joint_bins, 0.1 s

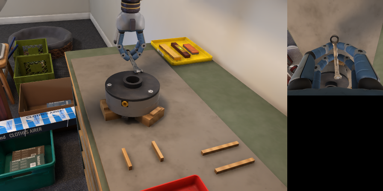R joints -35 41 68 0 72 43, 868 386 111, -1 0 -100, 99 -14 -1, 7, tips 18 -11 146, 18 12 145, -18 13 146, -18 -10 146. Torso joints 293. Base. Camera 617 -377 483, 31 77 -56, 94 -35 4

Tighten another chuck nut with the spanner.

129 128 127 129 128 129 0 128 128 128 128 128 128 128 128 128 128 128 128 128 128 128 128
